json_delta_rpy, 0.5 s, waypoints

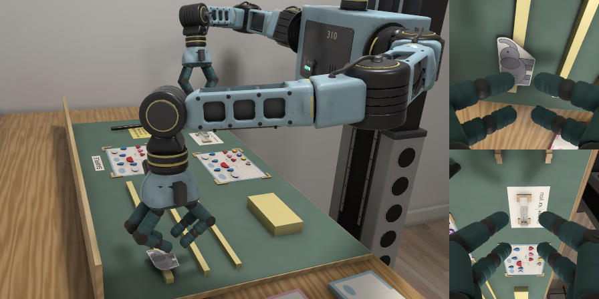R 337 -277 132, 0 26 -97, -100 0 0, 28, tips 19 -22 131, 19 22 131, -19 22 131, -19 -22 131. L 584 327 51, -2 10 -99, -99 -15 0, 15, tips 19 15 109, 19 -15 109, -19 -15 109, -19 15 109. Base. Camera 737 875 451, -36 -85 -37, -93 37 5

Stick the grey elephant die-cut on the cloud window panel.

{"right": {"position": {"x": -0.2, "y": -0.2, "z": -0.1}, "thumb": {"thumb_x": 0.0, "thumb_y": -0.4, "thumb_z": 0.3}, "index": {"index_x": 0.0, "index_y": -0.3, "index_z": -0.1}, "middle": {"middle_x": 0.0, "middle_y": -0.1, "middle_z": 0.1}, "ring": {"ring_x": 0.0, "ring_y": 0.1, "ring_z": 0.1}}, "left": {"position": {"x": 7.7, "y": 11.1, "z": -11.7}, "rotation": {"roll": 0.9, "pitch": 0.2, "yaw": -4.6}, "grip": 0.14, "thumb": {"thumb_x": 0.0, "thumb_y": 0.1, "thumb_z": 0.0}, "index": {"index_x": 0.0, "index_y": -0.7, "index_z": 0.2}, "middle": {"middle_x": 0.0, "middle_y": 0.6, "middle_z": 0.2}, "ring": {"ring_x": 0.0, "ring_y": 0.2, "ring_z": 0.1}}, "base": {"forward": 0.0, "left": 0.1, "turn_left": 0.0}}
